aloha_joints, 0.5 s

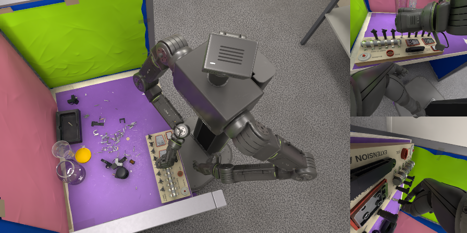R joints 14 23 -92 107 -55 -69 19, 318 21 70, 81 -30 -50, 36 93 2, 1, tips 12 30 105, 14 50 106, 6 37 55, -9 35 49, -18 34 44. L joints -48 41 -17 126 45 -42 19, 120 127 41, -48 -49 -73, -88 30 38, 81, tips 13 10 103, 18 -89 104, 3 -90 105, -11 -90 102, -24 -88 86. Torso joints 806. Base. Camera 457 249 1385, -25 -26 -93, -79 61 4
[-0.838, 0.722, -0.303, 2.200, 0.788, -0.737, 0.334, 1.00, 0.013, 0.010, 0.103, 0.018, -0.089, 0.104, 0.003, -0.090, 0.105, -0.011, -0.090, 0.102, -0.024, -0.088, 0.086, 0.253, 0.407, -1.613, 1.860, -0.952, -1.203, 0.337, 0.01, 0.012, 0.030, 0.105, 0.014, 0.050, 0.106, 0.006, 0.037, 0.055, -0.009, 0.035, 0.049, -0.018, 0.034, 0.044, 0.806, 0.000, 0.000, 0.000]

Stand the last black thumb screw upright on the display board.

[-0.838, 0.722, -0.303, 2.200, 0.789, -0.737, 0.334, 1.00, 0.013, 0.010, 0.103, 0.018, -0.089, 0.104, 0.003, -0.090, 0.105, -0.011, -0.090, 0.102, -0.024, -0.088, 0.086, 0.246, 0.414, -1.616, 1.827, -1.010, -1.167, 0.429, 0.00, 0.013, 0.039, 0.102, 0.014, 0.040, 0.103, 0.006, 0.037, 0.055, -0.009, 0.035, 0.049, -0.018, 0.034, 0.044, 0.806, 0.000, 0.000, 0.000]
